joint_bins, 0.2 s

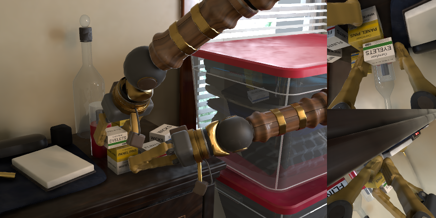R joints 88 -19 75 49 -142 -12 108, 586 317 24, 52 79 -31, -47 57 67, 0. L joints 141 -4 -23 92 72 -25 -71, 633 342 80, 64 -1 -77, 0 100 -1, 44. Torso joints 610. Camera -32 659 368, 79 -53 -31, -55 -83 0

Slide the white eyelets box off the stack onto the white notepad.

127 128 129 129 127 128 128 3 116 130 116 110 125 117 138 110 128
